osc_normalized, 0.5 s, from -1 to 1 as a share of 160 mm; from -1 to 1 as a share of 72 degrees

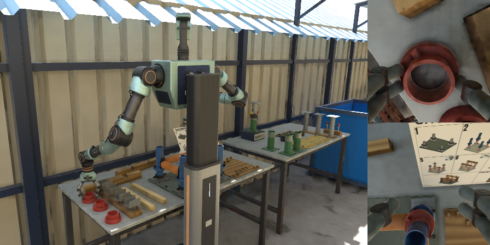R 420 -388 319, 30 0 -96, 0 -100 0, 73, tips 0 -46 145, 12 45 147, -12 45 147. L 364 442 30, 0 0 -100, -48 -88 0, 59, tips 0 39 145, 12 -38 146, -12 -38 146. Base. Camera -1225 1104 827, 74 -64 -22, -66 -75 1

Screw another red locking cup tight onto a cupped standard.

[0.000, 0.000, 0.000, 0.000, 0.000, 0.000, -0.16, 0.000, 0.000, 0.000, 0.000, 0.000, 0.000, 0.000, 0.000, 0.000, -0.002, 0.001, -0.002, 0.000, 0.000, 0.000, 0.42, 0.000, -0.115, -0.027, 0.000, 0.088, -0.015, 0.000, 0.090, -0.014, 0.000, 0.000, 0.000]
